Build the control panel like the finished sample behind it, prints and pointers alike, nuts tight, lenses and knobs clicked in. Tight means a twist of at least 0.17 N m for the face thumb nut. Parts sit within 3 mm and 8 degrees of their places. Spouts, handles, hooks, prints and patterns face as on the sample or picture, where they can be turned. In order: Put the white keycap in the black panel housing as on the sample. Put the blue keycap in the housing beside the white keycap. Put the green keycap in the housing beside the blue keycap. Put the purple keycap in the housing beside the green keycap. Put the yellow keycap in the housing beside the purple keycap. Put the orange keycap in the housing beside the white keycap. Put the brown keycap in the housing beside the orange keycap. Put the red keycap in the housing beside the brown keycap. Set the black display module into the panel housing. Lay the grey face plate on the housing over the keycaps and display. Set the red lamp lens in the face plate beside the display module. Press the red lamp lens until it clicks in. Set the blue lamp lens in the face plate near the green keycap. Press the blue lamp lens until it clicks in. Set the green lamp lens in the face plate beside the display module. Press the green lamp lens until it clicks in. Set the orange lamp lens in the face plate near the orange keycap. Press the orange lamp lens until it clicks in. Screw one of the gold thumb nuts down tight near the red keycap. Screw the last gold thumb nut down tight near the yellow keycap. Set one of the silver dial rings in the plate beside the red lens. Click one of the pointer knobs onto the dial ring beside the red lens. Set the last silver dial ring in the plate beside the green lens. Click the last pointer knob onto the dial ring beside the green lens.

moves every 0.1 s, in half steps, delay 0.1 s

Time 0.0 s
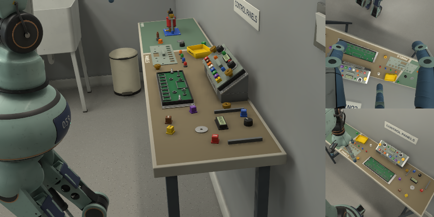C525 R457553592500600500506500600142t500418647i571541647m429541647e399470531

hold
B501502501
B503506502
B505511505
B507517507
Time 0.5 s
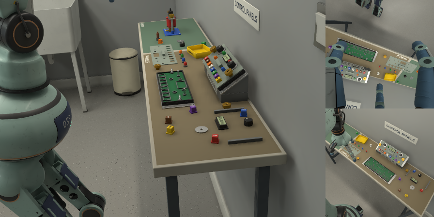C525 R458553594500600500506500600142t500418647i571541647m429541647e400470533

B510522510
B512527512
B513530513
B514533514
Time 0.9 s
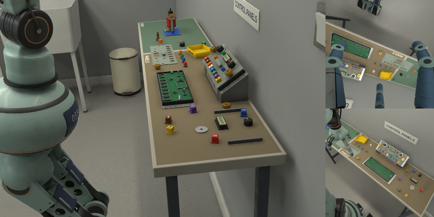C525 R461553607500600500502500600142t500418647i571541647m429541647e406470544

B515535515
B516536515
B516536516
B515535516
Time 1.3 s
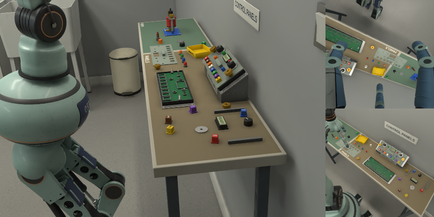C525 R466553626500600500498500600142t500418647i571541647m429541647e413470560

B514533514
B514531513
B512527512
B510523510
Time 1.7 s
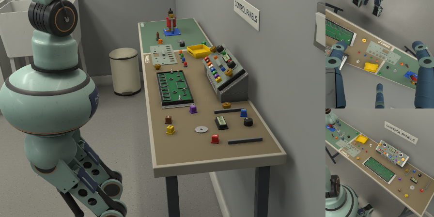C525 R469553642500600500494500600142t500418647i571541647m429541647e419470574

B508518508
B505512505
B503507503
hold
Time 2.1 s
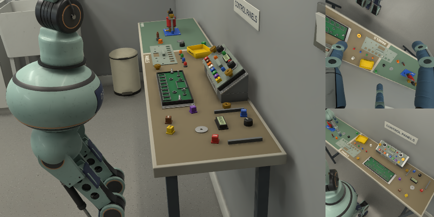C525 R470553649500600500492500600142t500418647i571541647m429541647e421470580

hold
hold
hold
hold
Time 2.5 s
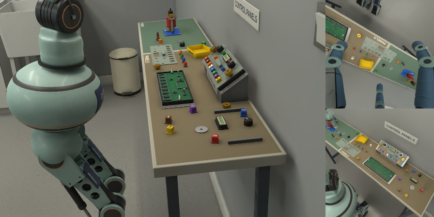C525 R469553649500600500492500600142t500418647i571541647m429541647e421470580

R504502499t500504500i496498500m504498500
R509506496t500512500i490494500m510494500
R524520492i490494500m510494500
R539538487t500510499i491495499m509495499
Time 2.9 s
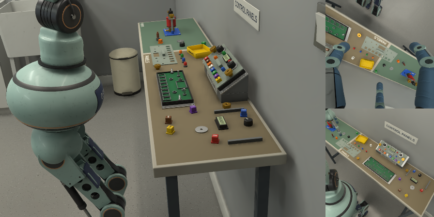C525 R472555648500600500492500600127t500428647i562536647m438536647e422470581

R556554483t500507500i491495500m509495500
R565564478t500505500i490495500m510495500
R570572475500500498500t500505500i490494500m510494500
R570574477t500506500i490494500m510494500
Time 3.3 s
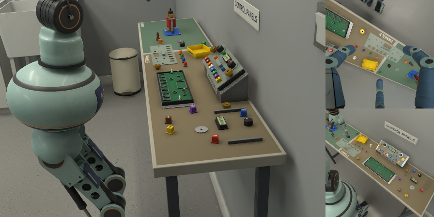C525 R485569644499600500492500600105t500436647i551530647m449530647e429472588

R570574477t500508500i490494500m510494500
R572574475t500508500i490494500m510494500
R572572475t500508500i490494500m510494500
R570572477t500508500i490494500m510494500
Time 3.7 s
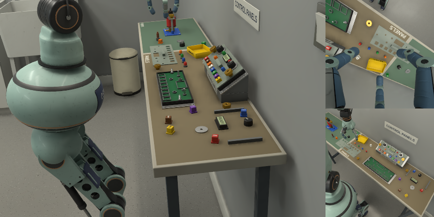C525 R501585638499600500492500600081t500445647i539523647m461523647e442476595

R570574477t500509500i489494500m511494500
R572574477t500510500i491495500m509495500
R572572477t500512500i495497500m505497500
R570572477t500512500i497498500m503498500
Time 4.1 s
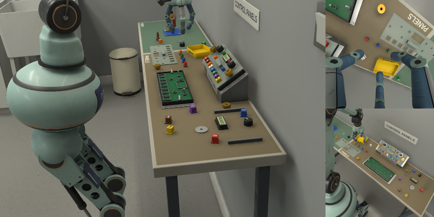C525 R516601634499600500492500600057t500457647i529517647m471517647e457484600

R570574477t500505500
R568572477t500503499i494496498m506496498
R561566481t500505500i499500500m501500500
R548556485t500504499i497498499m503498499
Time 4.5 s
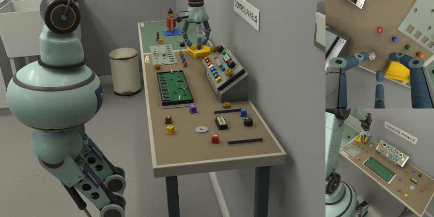C525 R530616629499600500492500600046t500465646i525514646m475514646e472495602

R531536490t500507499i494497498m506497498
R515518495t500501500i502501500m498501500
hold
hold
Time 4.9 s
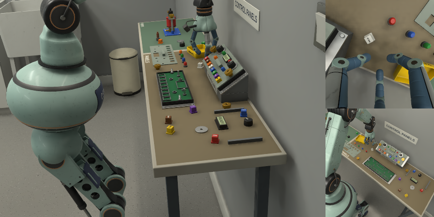C525 R535621628500600500492500600043t500469646i525514646m475514646e476500603

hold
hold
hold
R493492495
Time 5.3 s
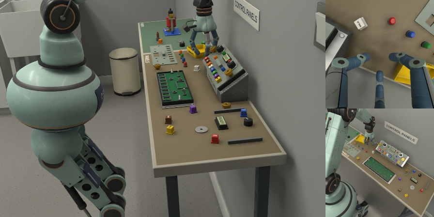C525 R535621628500600500492500600047t500468646i527516646m473516646e476499603

R482484488
R460486474
R441494456
R444496442
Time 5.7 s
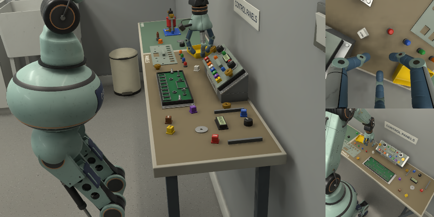C525 R527619622500600500492500600047t500468646i527516646m473516646e471494599

R460498435
R487504440498500502500
R509508453
R514512472
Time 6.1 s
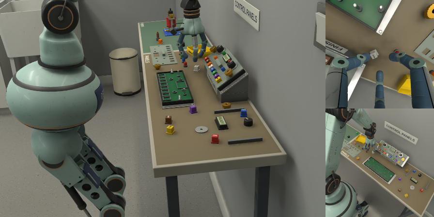C525 R523619609500600500492500600047t500468646i527516646m473516646e469491594

R511512488
R505508495
hold
hold
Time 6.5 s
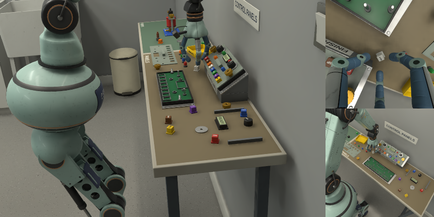C525 R524621608500600500492500600047t500468646i527516646m473516646e471492593

hold
R500510502500518500500t500511500i491495500m509495500
R500520502500534500500
R502524502500540500500t500512500i490494500m510494500
R502522502500538498500t500510500i490494500m510494500
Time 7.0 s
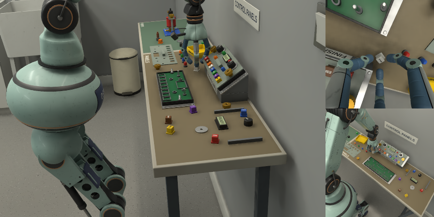C525 R524625608500600500512501599028t500479646i519511646m481511646e473494594

R500518502500524498500t500503499i497498499m503498499
R498512500t500504500i497498500m503498500
Rt500502499i498499499m503499499
Rt500506498i493496497m507496497
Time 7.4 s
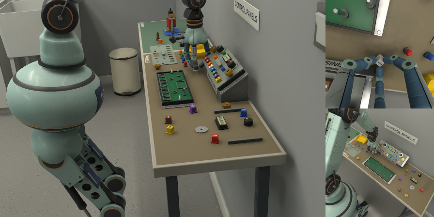C525 R524627608500600500523500597017t500484646i515508646m485508646e474495594

Rt500508496i489494494m511494494
hold
R500494500i490495495m510494495
R500488500
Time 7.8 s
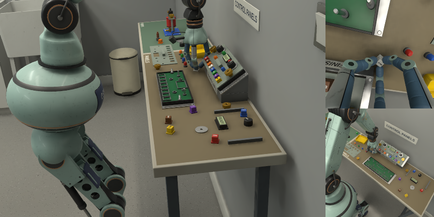C525 R524627608500600500523500597014t500486645i514507645m486508646e474495594

R500482500
R500480500
R500480500
R500484500
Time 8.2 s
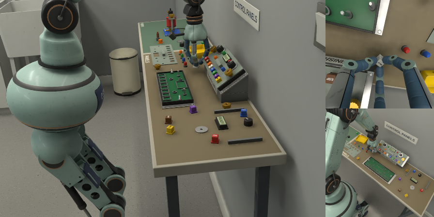C525 R524623608501600500523500597014t500486645i514507645m486508646e471493594

hold
hold
hold
R497490495500498502500
R488480487502494502500
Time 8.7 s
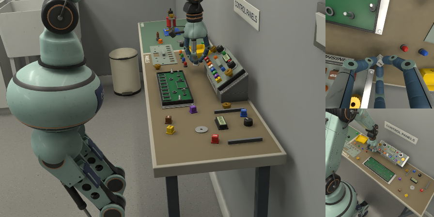C525 R524622608500600500522500597014t500486645i514507645m486508646e470492593

R472464466502488500500
R454454442500478500500
R436466420498470500500
R425486406498464500500
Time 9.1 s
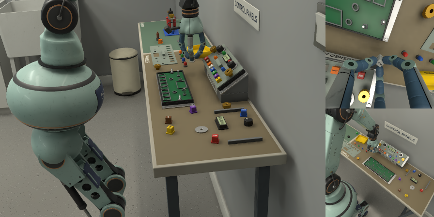C525 R517614599500600500510500600014t500486645i514507645m486508646e460484587

R420502399500460500500
R420516401500462502500
R429532415498468502500
R444540432498474502500
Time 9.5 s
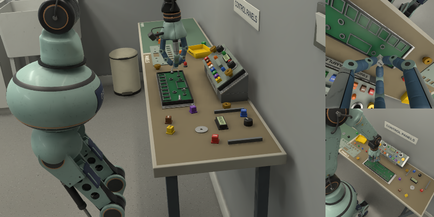C525 R500615577500600501482499598014t500486645i514507645m486508646e453480579

R466532457498482502500
R482520478498490500500
hold
R498502498
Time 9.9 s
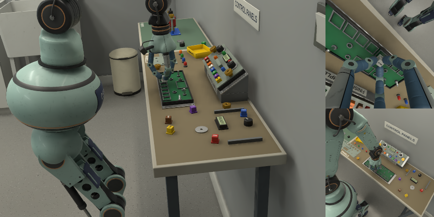C525 R493621569500600500471500596014t500486645i514507645m486508646e455481577

hold
hold
R500502502500500502500i490496496
R499506504492500509500
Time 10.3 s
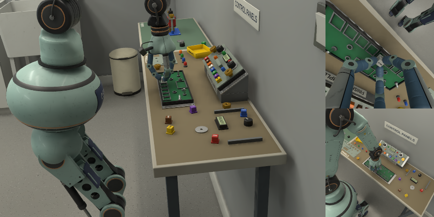C525 R493621569500600500471500596014t500486645i514507645m486508646e455481577

R501510506485502515500
R503510505483502515500
R503510505483500513500
R504506503488500508500
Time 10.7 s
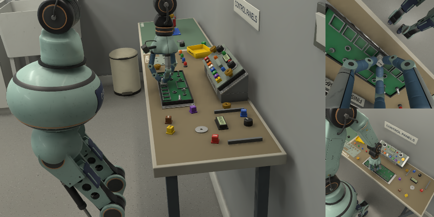C525 R493623570490599488471508595014t500486645i513507646m486508646e461484580

R503504505
R504502503505500497500
R498504500514500489500
R497504495520500483500
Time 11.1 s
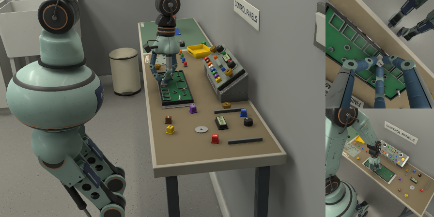C525 R493624570492599491471506595014t500486645i514507646m487508646e461484579

R495504493517500485500
R497504495513500488500
R498502498
Ri489497495
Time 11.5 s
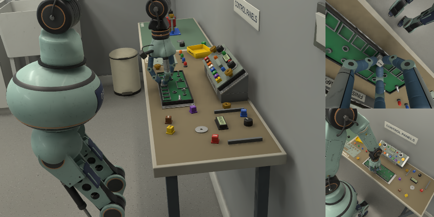C525 R493624570500600500471500596014t500486645i514507646m486508646e458482576

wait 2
Rt500503499i494498498m506497498
Rt500501500i499500500m501500500
R500502500502500500500t500498500i502501500m498501500
R500500498t500496500i504502500m497502500
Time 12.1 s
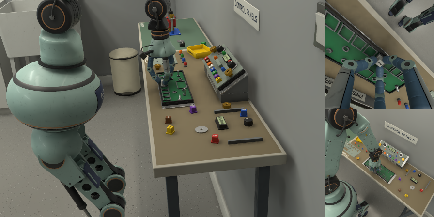C525 R493624570500600501471499596016t500484646i514508646m485508646e458482576

R503494494t500490500i508505500m492505500
R507482485498500500500t500485500i513508500m487508500
R518460463i510506500m490506500
R530444441500498500500t500493500
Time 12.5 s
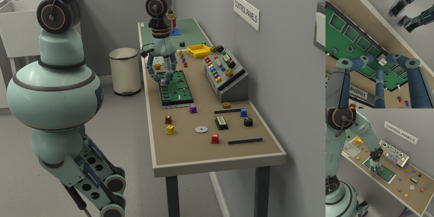C525 R495620566500600500471500596042t500471646i525514646m475515646e455481575

R549444418t500498501
R562458402500498502500t500499501
R575480397498498502500
R584494396498498500500
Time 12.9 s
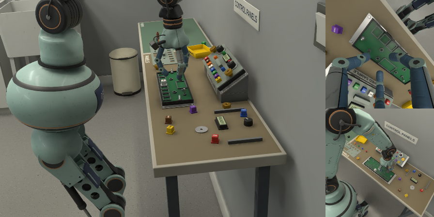C525 R508611546499600501470499595047t500468647i527515646m473516646e456482568

R594500394498498500500
R602504394498498500500
R612516398498498500500
R617530403498498498500
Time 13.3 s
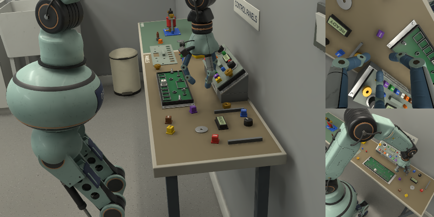C525 R530612523499600501468499595047t500468647i527515646m473516646e471496556

R608542417498498498500
R591546432498498498500
R559536457
R531522480
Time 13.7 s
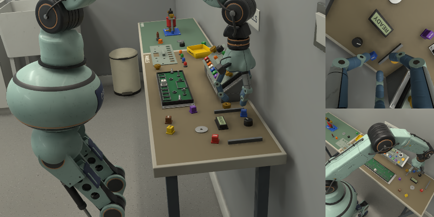C525 R549620509499600501467499594047t500468647i527515646m473516646e483515546

R513510494
hold
hold
hold
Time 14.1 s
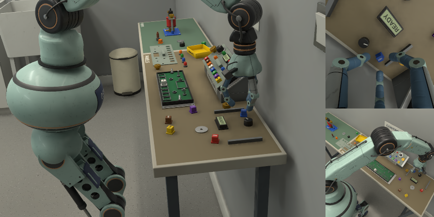C525 R551622508500600500467500594047t500468647i527515646m473516646e484517545

R500492500500504500500
R500484500500512500500
R500486500500534500500
R500494502500556500500
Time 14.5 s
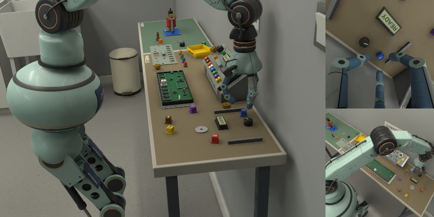C525 R551619508500600500479500598047t500468647i527515646m473516646e484516545

R500500502500574500500
R500500500500588500500
R500500500500596500500
R500500500500596500500
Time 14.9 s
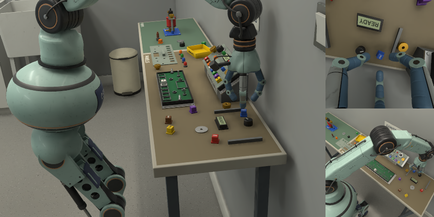C525 R551619508500600500540500592047t500468647i527515646m473516646e484516546

R502504500500584500500
R502508500500564500500
R500512500500542500500
R500514500500522500500
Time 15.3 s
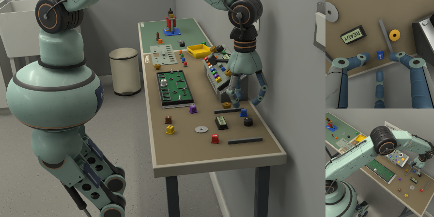C525 R551621508499600500579501561047t500468647i527515646m473516646e484517545

hold
R500502502500502498500
hold
R500500500500500500500
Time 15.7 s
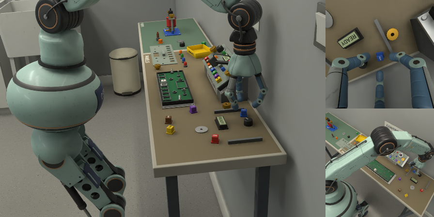C525 R551622508500600500581500558047t500468647i527515646m473516646e484517545

hold
hold
R500508500t500506500i496498501m504497501
R498518500t500512500i490495501m510494501
